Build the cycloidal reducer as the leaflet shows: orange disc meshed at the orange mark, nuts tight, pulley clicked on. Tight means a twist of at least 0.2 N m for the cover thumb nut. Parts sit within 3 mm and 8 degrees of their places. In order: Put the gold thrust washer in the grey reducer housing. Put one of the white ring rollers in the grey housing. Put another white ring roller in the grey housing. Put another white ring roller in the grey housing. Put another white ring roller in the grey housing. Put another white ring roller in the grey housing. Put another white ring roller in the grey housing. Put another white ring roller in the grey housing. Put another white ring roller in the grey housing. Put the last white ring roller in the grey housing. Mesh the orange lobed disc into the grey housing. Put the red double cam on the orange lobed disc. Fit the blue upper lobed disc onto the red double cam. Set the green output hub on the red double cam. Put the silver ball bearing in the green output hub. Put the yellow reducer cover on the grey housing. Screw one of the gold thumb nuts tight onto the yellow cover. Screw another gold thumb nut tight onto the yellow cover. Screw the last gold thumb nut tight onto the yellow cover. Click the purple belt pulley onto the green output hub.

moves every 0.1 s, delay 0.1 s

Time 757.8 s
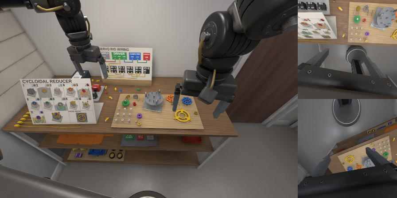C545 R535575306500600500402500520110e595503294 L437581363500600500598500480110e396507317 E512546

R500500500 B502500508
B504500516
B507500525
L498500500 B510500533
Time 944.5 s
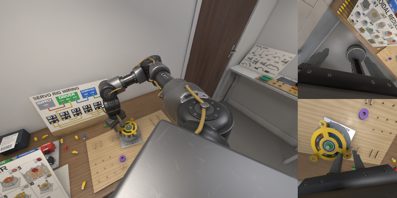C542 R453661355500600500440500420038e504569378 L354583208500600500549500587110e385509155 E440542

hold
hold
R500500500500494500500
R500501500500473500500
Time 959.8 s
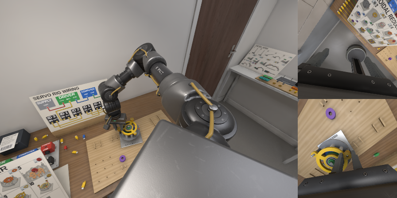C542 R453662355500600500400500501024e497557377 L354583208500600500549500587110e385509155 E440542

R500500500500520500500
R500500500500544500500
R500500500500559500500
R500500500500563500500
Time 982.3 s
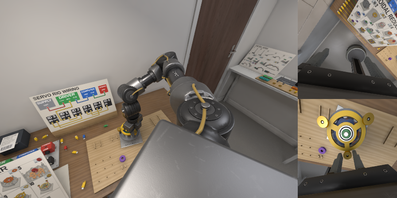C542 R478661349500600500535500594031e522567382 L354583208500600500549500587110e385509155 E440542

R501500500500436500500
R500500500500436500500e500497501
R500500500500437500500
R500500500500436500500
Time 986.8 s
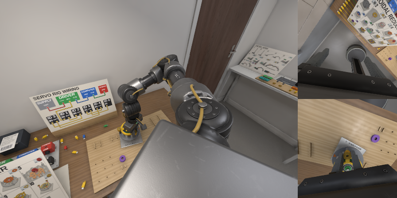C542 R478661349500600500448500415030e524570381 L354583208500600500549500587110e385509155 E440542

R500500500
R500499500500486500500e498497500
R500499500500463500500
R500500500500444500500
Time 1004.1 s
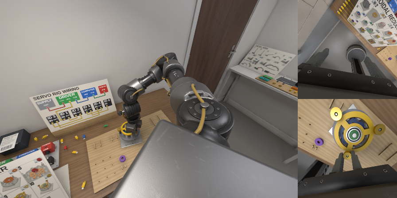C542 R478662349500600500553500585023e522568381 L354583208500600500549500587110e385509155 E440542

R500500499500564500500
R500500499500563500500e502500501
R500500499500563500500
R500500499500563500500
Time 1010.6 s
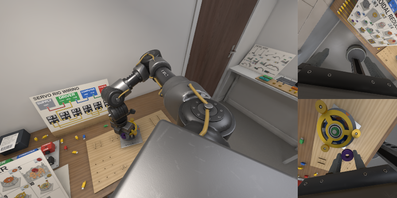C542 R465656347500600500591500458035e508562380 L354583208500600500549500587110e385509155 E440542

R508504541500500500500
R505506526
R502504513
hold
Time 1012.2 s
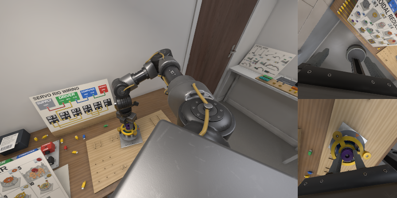C542 R467661359500600500591500458035e516564381 L354583208500600500549500587110e385509155 E440542

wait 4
R500499500
R500498500
R500497500
R500497500
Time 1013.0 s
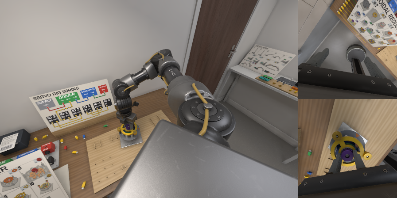C542 R467661359500600500591500458035e516564381 L354583208500600500549500587110e385509155 E440542

hold
hold
hold
R500501500
R500503499
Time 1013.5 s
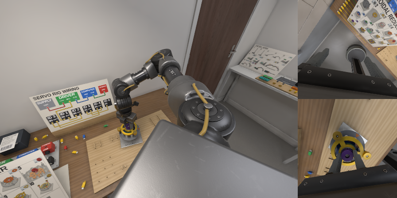C542 R467661359500600500591500458035e516564381 L354583208500600500549500587110e385509155 E440542

hold
R500501500500500500515
R500500500500500500507
hold
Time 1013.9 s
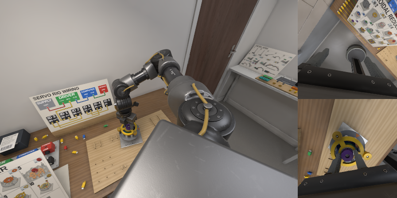C542 R467661359500600500591500458050e516564381 L354583208500600500549500587110e385509155 E440542

hold
hold
hold
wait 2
R500493500
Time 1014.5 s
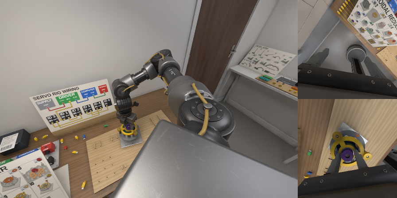C542 R467661359500600500591500458042e516564381 L354583208500600500549500587110e385509155 E440542

R500485499500500500504
R501476497
R504472494500500500521
R508472487e504481501 Le500500500
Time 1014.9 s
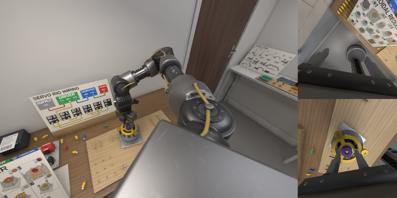C542 R468653358500600500591500458059e518560382 L354583208500600500549500587110e385509155 E440542

R511476480500500500511e502478500
R511482480e498482499
R508490486
R504496493
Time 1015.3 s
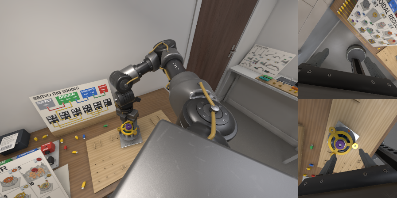C542 R472645351499600501591501458070e518553382 L354583208500600500549500587110e385509155 E440542

R502499498
hold
R500500500
hold
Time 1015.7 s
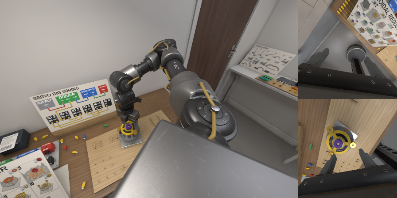C542 R472645351500600500591500458070e518553382 L354583208500600500549500587110e385509155 E440542

hold
hold
hold
hold
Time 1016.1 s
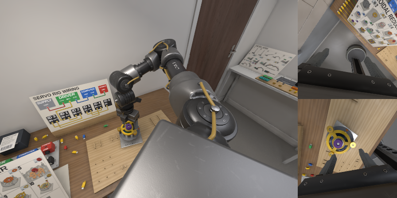C542 R472645351500600500591500458070e518553382 L354583208500600500549500587110e385509155 E440542

hold
hold
hold
hold
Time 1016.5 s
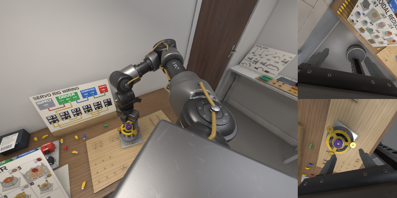C542 R472645351500600500591500458070e518553382 L354583208500600500549500587110e385509155 E440542

done
